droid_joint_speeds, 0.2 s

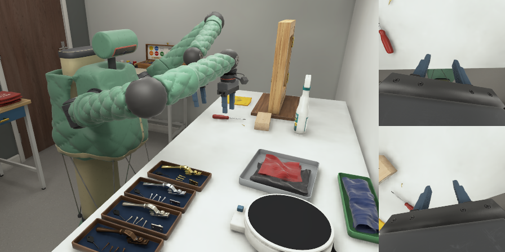R joints 111 25 -89 110 -73 93 -85, 636 53 153, 7 -1 -100, -16 -99 0, 53. L joints 142 40 -114 137 114 -70 78, 492 77 152, 21 -4 -98, -16 -99 0, 54. Torso joints 457. Base. Camera 990 -1072 558, -40 83 -39, 90 44 0

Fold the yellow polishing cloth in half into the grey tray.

[-0.01, -0.02, -0.01, -0.02, 0.00, 0.00, -0.01, 0.52, -0.01, 0.02, -0.01, 0.00, -0.01, 0.00, -0.02, 0.51, 0.000, 0.061, 0.066, 0.30]
